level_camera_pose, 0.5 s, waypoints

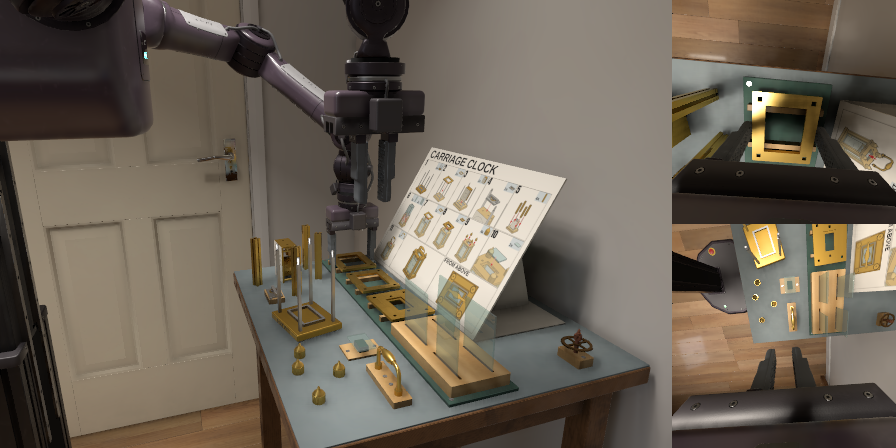R 44 128 577, 0 100 0, 95 0 32, 20. L 35 381 1032, 0 100 0, 95 0 33, 82. Base. Camera 411, 0 28 96, 100 0 0
R511532394500600500595500532020 L509595508500600500595500533082 B500500500

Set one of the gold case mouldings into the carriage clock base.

L509586507500600500594500533072
